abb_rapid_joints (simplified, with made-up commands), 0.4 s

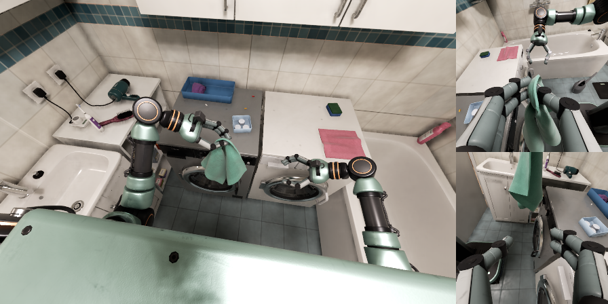R joints 0 26 99 83 -85 -1, 442 -174 1043, 10 84 -53, 98 0 20, 60, tips 0 -39 145, 12 38 146, -12 38 147. L joints 11 9 122 69 -102 30, 441 70 1204, 11 -84 -53, -98 0 -20, 0, tips 0 6 146, 12 -8 148, -12 -8 147. Torso joints 893. Base. Head 9 57. Camera 122 10 1640, 53 8 -84, 15 -99 0
T_ROB_R: MoveAbsJ [-0.3,26.0,98.6,83.1,-84.8,-1.4], v10, fine, tool0;
T_ROB_R: g_MoveTo 59.7;
T_ROB_R: Set_thumb [0.0,-39.0,145.3];
T_ROB_R: Set_index [11.5,37.9,146.4];
T_ROB_R: Set_middle [-11.5,37.7,146.7];
T_ROB_L: MoveAbsJ [11.4,9.3,121.8,69.4,-102.1,29.5], v10, fine, tool0;
T_ROB_L: g_MoveTo 0.0;
T_ROB_L: Set_thumb [0.0,6.3,145.5];
T_ROB_L: Set_index [11.5,-8.5,147.6];
T_ROB_L: Set_middle [-11.5,-7.9,147.2];
Set_torso [892.6];
Set_base [0.0,0.0,0.0];
Set_head [8.6,57.3];

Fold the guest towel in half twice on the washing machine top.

T_ROB_R: g_MoveTo 60.4;
T_ROB_R: Set_thumb [0.0,-39.5,145.3];
T_ROB_R: Set_index [11.5,38.3,146.4];
T_ROB_R: Set_middle [-11.5,38.0,146.7];
T_ROB_L: MoveAbsJ [11.5,9.3,121.8,69.4,-102.2,29.6], v10, fine, tool0;
T_ROB_L: Set_thumb [0.0,-22.7,126.8];
T_ROB_L: Set_index [11.5,16.4,133.7];
T_ROB_L: Set_middle [-11.5,16.5,133.8];
Set_base [0.1,0.0,0.0];
Set_head [8.4,57.3];
